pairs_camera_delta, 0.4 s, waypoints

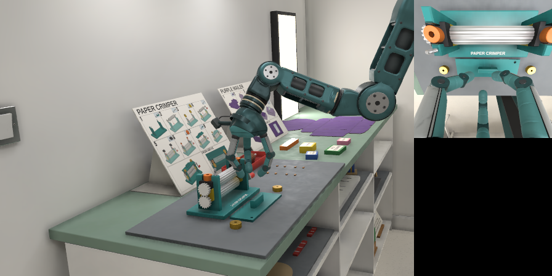R 110 82 1122, 6 98 19, 86 -15 49, 39, tips 0 -28 153, 24 14 153, -24 14 152. Base. Camera 1277, -7 -98 -19

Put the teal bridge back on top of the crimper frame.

position x=+18 y=+36 z=+15 rotation rx=-0.1 ry=-0.1 rz=-0.7 grip=-1 thumb thumb_x=+0 thumb_y=+0 thumb_z=+0 index index_x=+0 index_y=+0 index_z=+0 middle middle_x=+1 middle_y=+0 middle_z=+0
